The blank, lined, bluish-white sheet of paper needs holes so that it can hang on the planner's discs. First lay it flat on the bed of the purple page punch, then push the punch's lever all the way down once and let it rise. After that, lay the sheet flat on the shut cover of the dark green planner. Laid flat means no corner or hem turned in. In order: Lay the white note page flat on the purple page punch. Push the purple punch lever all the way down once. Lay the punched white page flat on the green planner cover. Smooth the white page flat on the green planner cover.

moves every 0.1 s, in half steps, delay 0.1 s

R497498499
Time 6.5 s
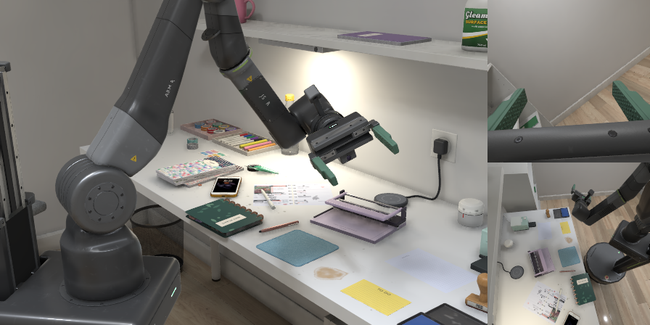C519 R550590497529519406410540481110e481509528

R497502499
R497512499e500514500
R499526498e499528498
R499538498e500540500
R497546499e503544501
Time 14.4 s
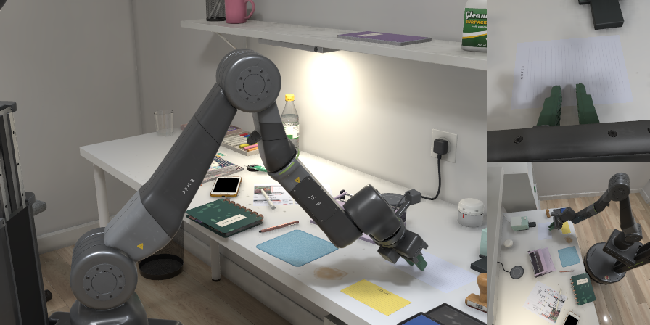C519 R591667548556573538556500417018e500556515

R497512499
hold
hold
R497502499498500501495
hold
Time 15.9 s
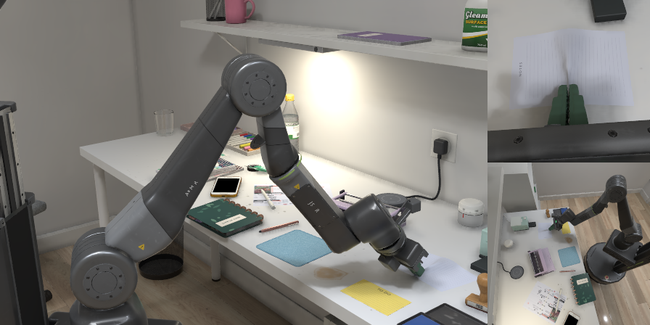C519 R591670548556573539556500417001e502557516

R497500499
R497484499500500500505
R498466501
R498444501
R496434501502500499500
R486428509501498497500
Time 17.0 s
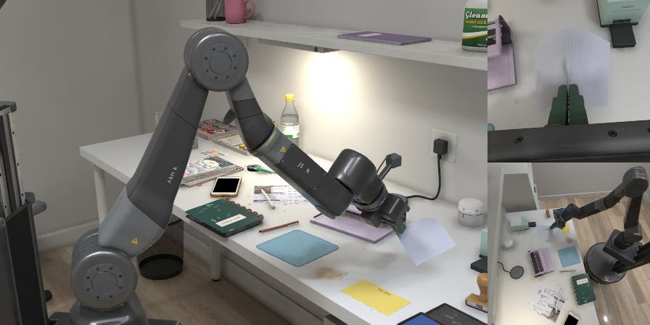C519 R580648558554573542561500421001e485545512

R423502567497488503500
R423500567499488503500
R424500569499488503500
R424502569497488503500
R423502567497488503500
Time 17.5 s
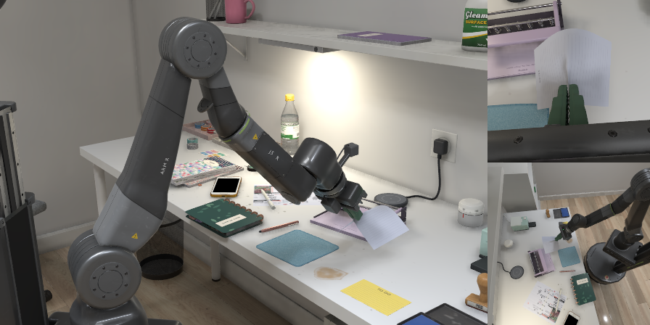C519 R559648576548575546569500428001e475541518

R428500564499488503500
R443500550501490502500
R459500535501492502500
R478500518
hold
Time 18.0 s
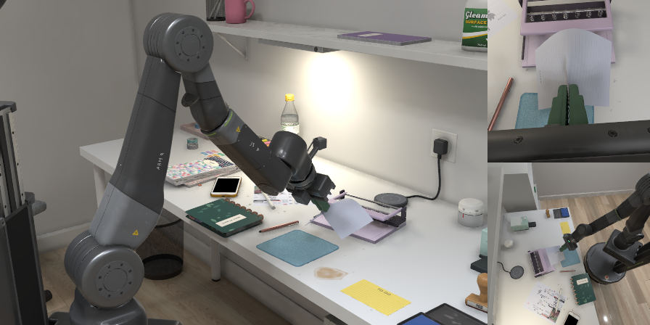C519 R544648590542577548575500434001e469539523

R499498498
hold
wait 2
R503518501
R506538504498500501500
R509558510495500504500
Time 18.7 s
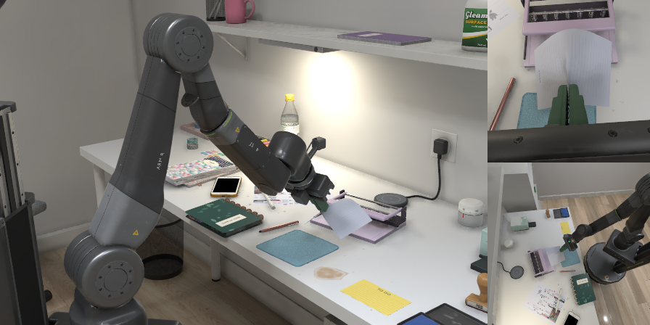C519 R544650590542577549575501434001e469539524

R514566512493500504500
R518562517
R525548524498500501500
R528528529501500497500
R534508533503500497500
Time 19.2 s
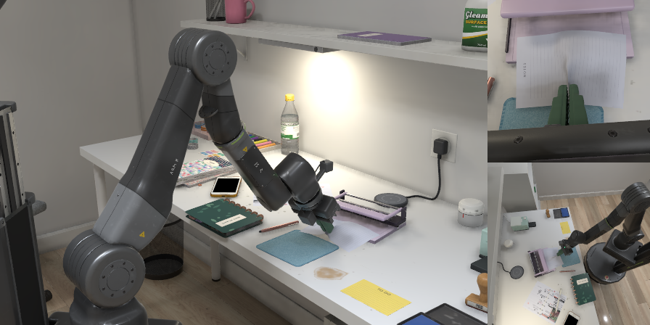C519 R548666595540580546575500434001e479548536

R532498534505500496500
R529496531505500496500
R523498526504500494500
R521498520
R516500516501500497500
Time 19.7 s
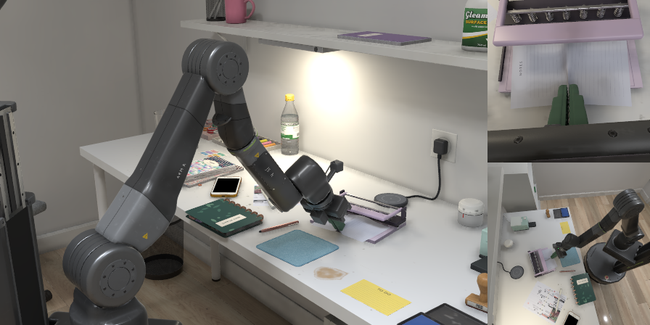C519 R557667604542577549575500434001e484553542

R511504509502500499500
R504502505
hold
hold
hold
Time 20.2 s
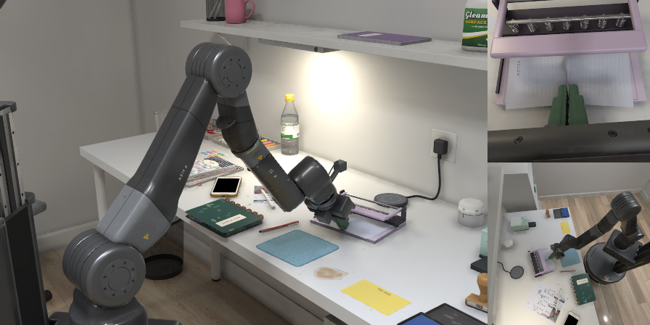C519 R559668607543576549575500434001e485555544

R497502499500500500518
hold
hold
hold
hold
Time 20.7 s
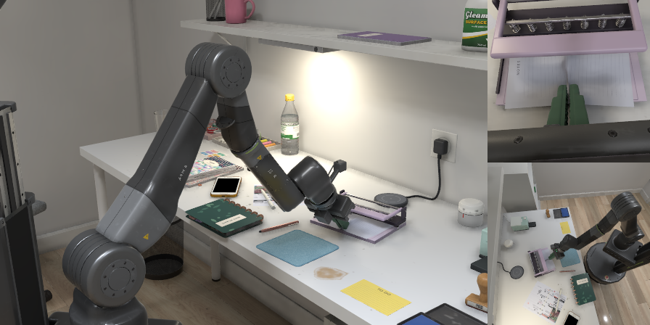C519 R559668607543575549575500434013e485555544

hold
R499500498
R499488498502500499500
R500470500
R503450503505500496500
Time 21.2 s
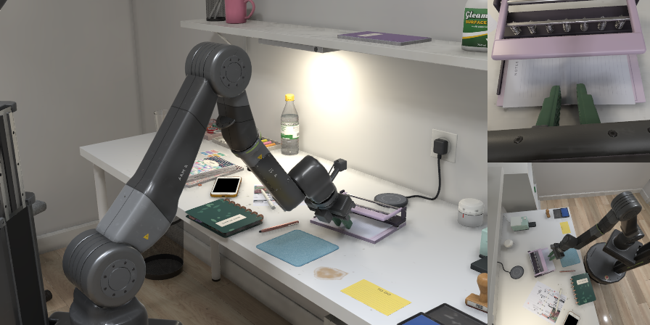C519 R559666607543575550575500434019e485555543

R506442506506500494500
R520450523506502492500
R537464536506504494500
R540484539507504496500
R533494529505504496500
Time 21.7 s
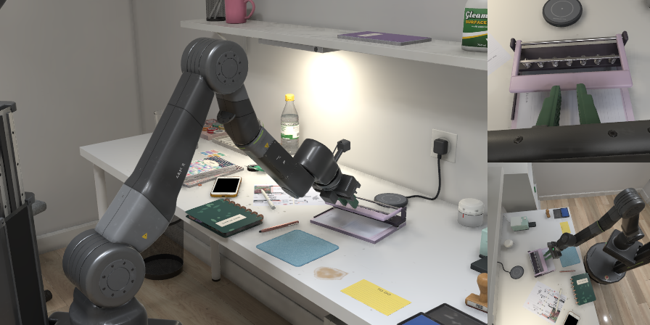C519 R565655613548570553574500433019e483552540

R516498518
hold
hold
hold
R499506498
R499516498
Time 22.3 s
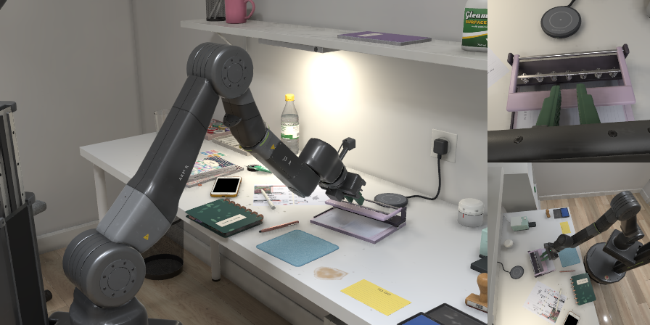C519 R568655616550569553573500432019e486555543

R499524498
R497526499
R497528499
R497534497498500501500
R497536497
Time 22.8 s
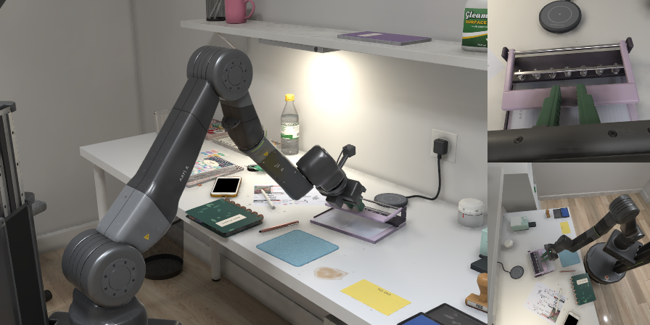C519 R569660616550568554573500432019e486557547

R497540497
R496544495
R494544496
R494544496
hold
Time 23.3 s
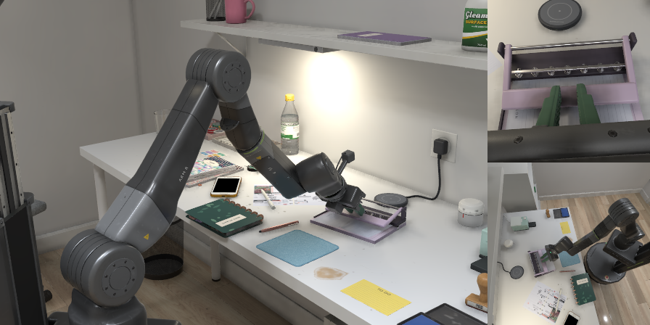C519 R569662616551566555574500432019e485559550

hold
R494530496
R494516496
R494500496497500503500
R494486496
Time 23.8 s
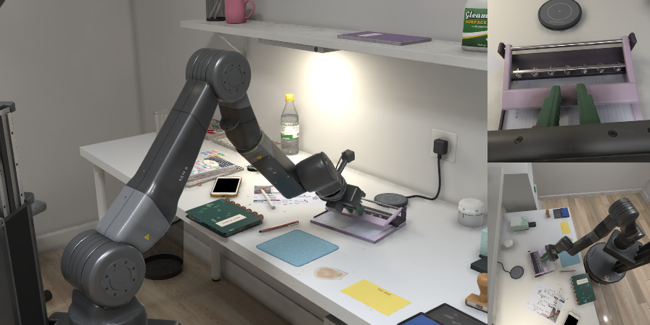C519 R569662616551567555574500432019e485558549

R494474494499502503500
R488468489
R475474476497500503500
R460488462494500506500
R457516459492500509500
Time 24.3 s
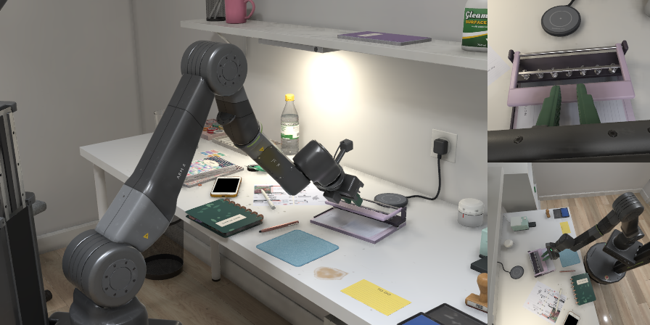C519 R566655614550568554573500432019e482553543

R463540466490500509500
R476554478490500509500
R489554491492500507500
R497542497496500506500
R497528499
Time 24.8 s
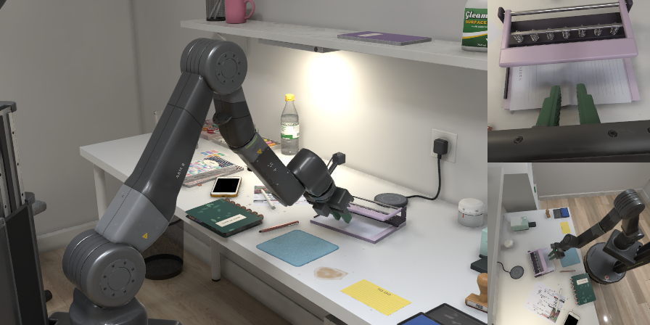C519 R559665607545576547573500431019e484553542

R497514497498500501500
R497502499500500500497
R499502498500500500500
hold
hold
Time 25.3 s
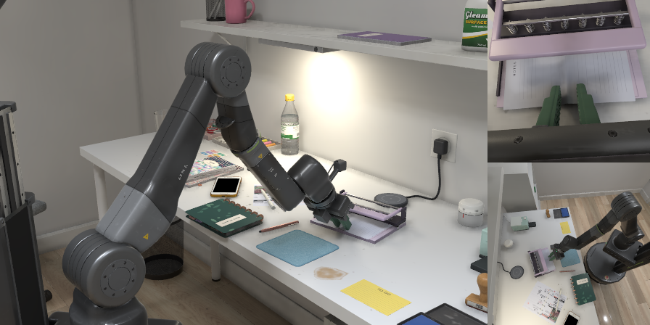C519 R559668607544576547573500431019e485555544

hold
hold
hold
R497504499500500500495
hold
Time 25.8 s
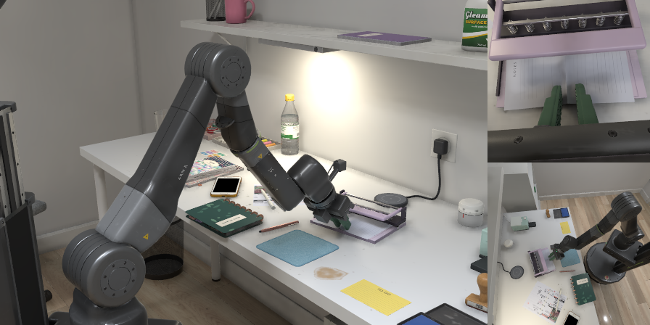C519 R559668607544576547573500431012e485555544

R497502499500500500497
hold
R499504498498500501497
hold
R499504498501500502497
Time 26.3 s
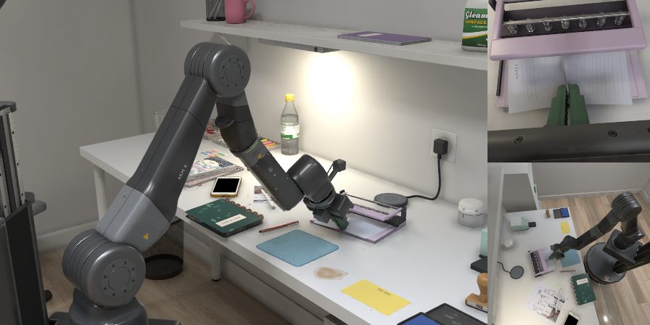C519 R559668607544576547573499432003e485555544

hold
hold
hold
hold
R499502498498500501505
hold
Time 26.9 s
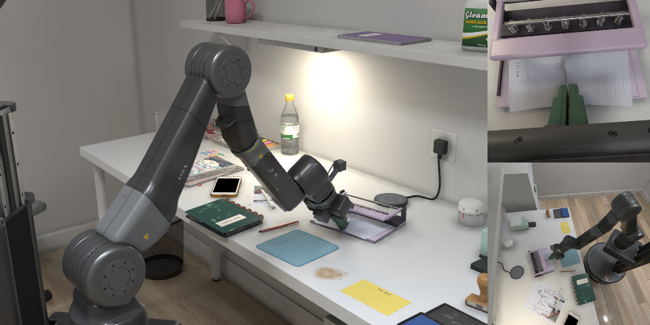C519 R559668607544577547573500432001e485555544

R499504498500500500500
hold
hold
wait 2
R494496494
R487490487
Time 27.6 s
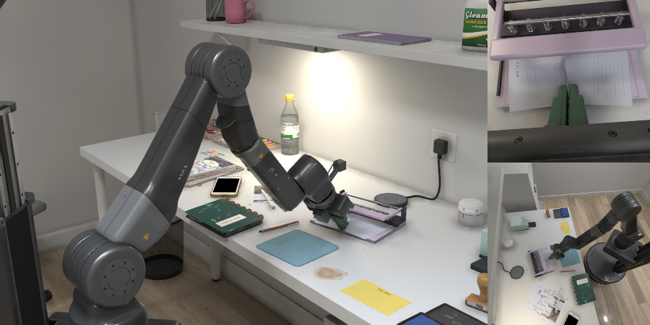C519 R559668607544577547573500432001e485555544

R481488481
R477492476498500501500
R471496469497500503500
R465494465
R462484462499500503500
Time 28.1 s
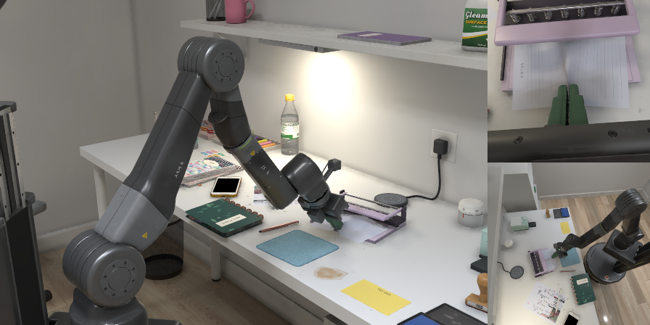C519 R554666601543578546573500432001e481551541

R460470462
R467446469503500497500
R467428481506502494500
R450430495504502494500
R435442509503502497500
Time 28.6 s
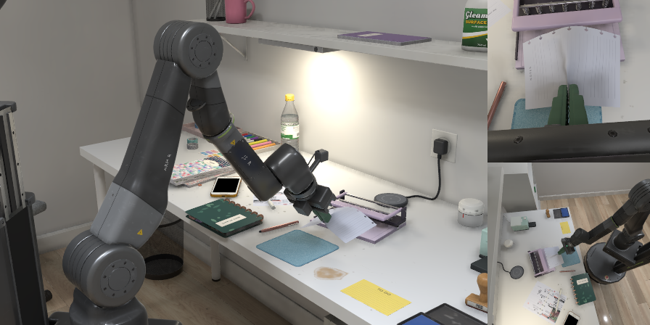C519 R545655593544576547573500431001e470542531

R443466512
R458488512500502500500
R468498511499502503500
R470496512498502501500
R470498510e491498492
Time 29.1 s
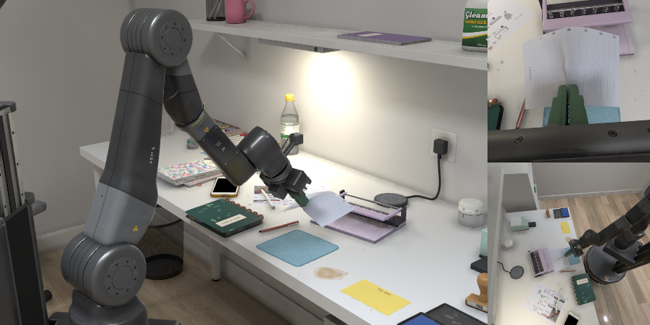C519 R531647596546576547571500430001e458537527

R467500509501502502500e493498492
R449502512499502503500
R423500527499504503500
R404500534499504503500
R398500536499504503500
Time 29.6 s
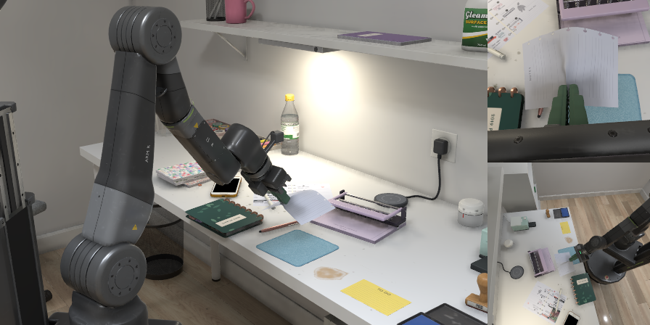C519 R518647600546577545569500428001e452535527

R400498535500506500500
R400500535500506500500
R402500534500504500500
R404500534500504500500
R417498529500504500500
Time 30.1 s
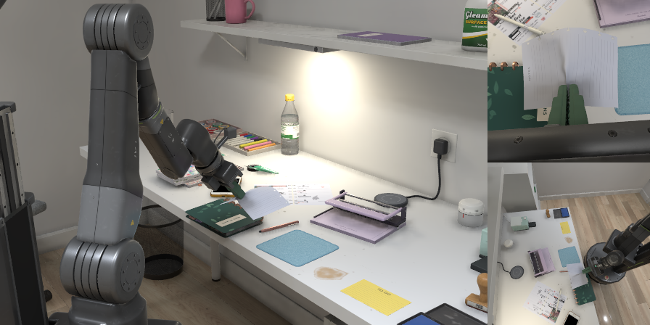C519 R491647610548577542566500425001e441534529

R435500521
R462500512501502502500
R487500504
hold
hold
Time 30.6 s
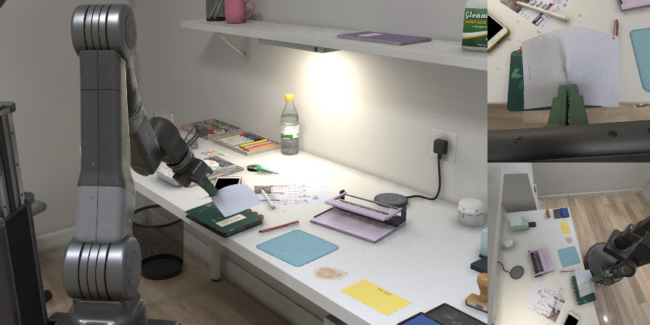C519 R476647615549577540564500423001e435535532

hold
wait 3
R504500499
hold
R501498497
hold
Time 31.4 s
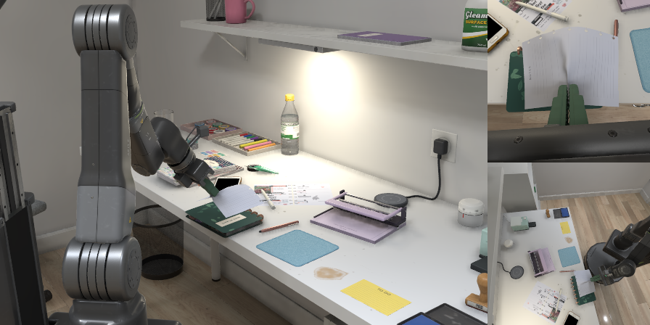C519 R476647615549577540564500423001e435535532

R498502501
R491518511
R482534521
R478548524502498499500
R482558523
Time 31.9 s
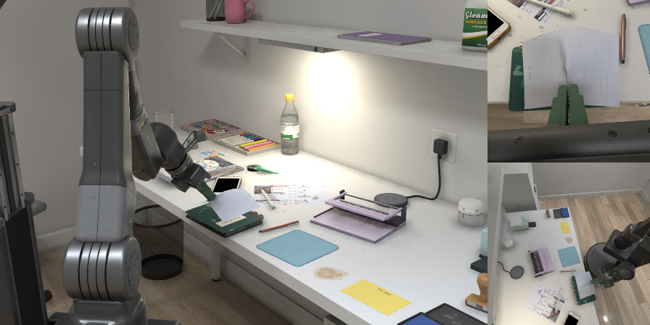C519 R474652618549577540564500423001e435536536

R490558514
R497550505
R501538502
R502528499
R502514499
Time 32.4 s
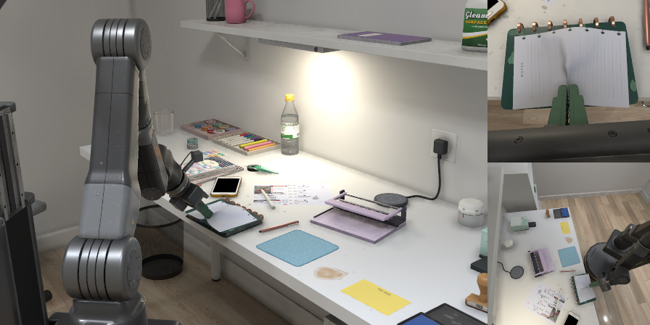C519 R472666621549577541564500423001e438543550

hold
hold
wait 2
R499500498
R499502498
hold
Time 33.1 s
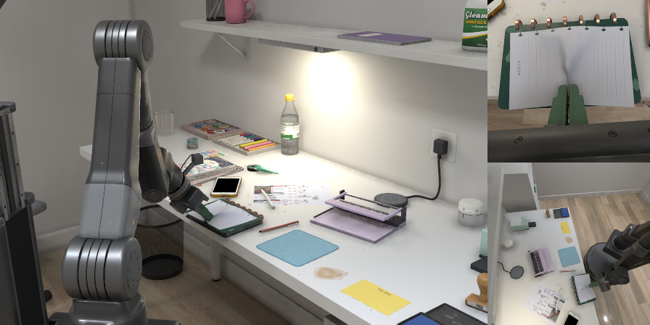C519 R472667621549577541564500423001e439544552

hold
R501500497
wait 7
R499498498500500500518
hold
hold
R502500499
hold
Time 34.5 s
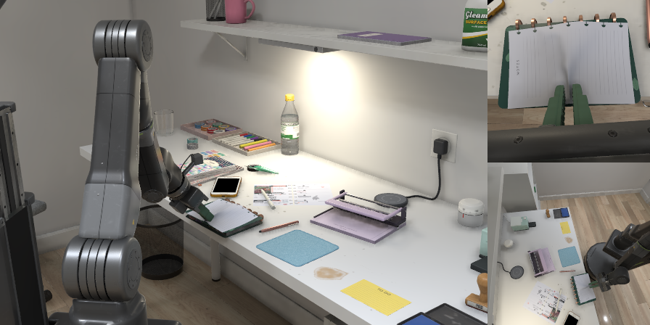C519 R472667621549577541564500423018e439543552

hold
R499494498
R499480498
R499460496
R496434493
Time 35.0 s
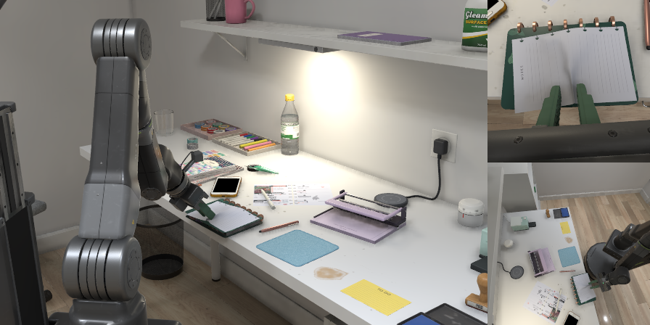C519 R472664621549577541564500423019e438543550

R491416490501500497540
R482408485503500495540
R480410483503500497540
R484428484501500497540
R490450489501500497540
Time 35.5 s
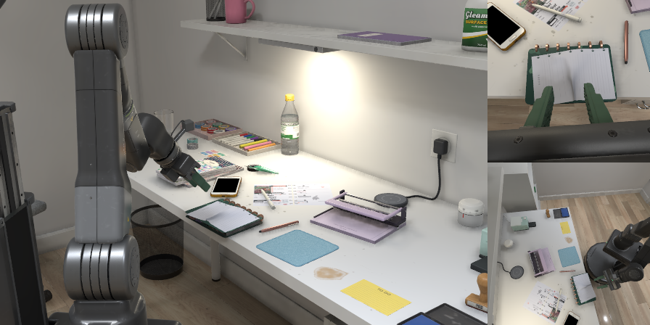C519 R468641618550575543565501424049e432534531

R494476496499500498540
R499492498500500500540
R501500497500500500540
R501500497500500500540
R501498497500500500529
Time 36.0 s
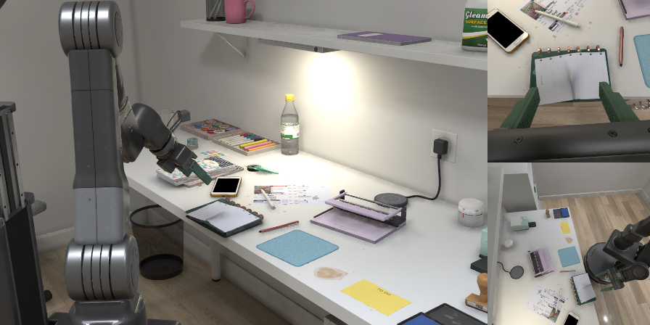C519 R467637617551575543565500424086e431533525

hold
hold
hold
R500502500500500500460
R502510499500500500460
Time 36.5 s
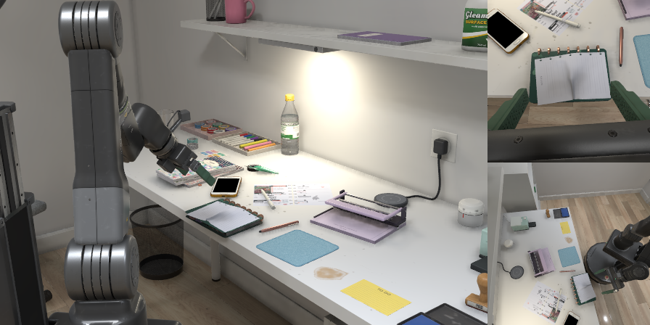C519 R467637617551575543565500424105e431533525

R506518500501500502460
R509530501501500502460
R511542503498500501460
R511548503498500501460
R514548504499500503460
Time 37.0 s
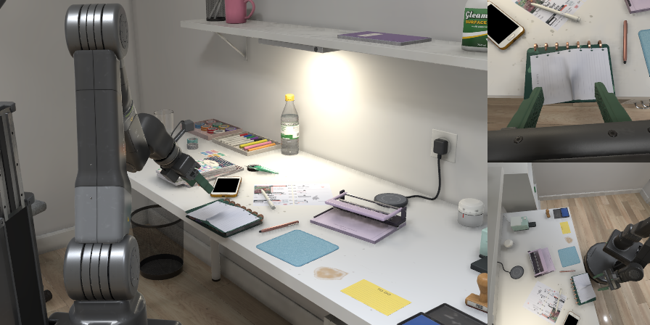C519 R469645618550575542565499424063e432534531

R514548504499500503471
R511546503
R511544503501498502500
R511542503
R509538501
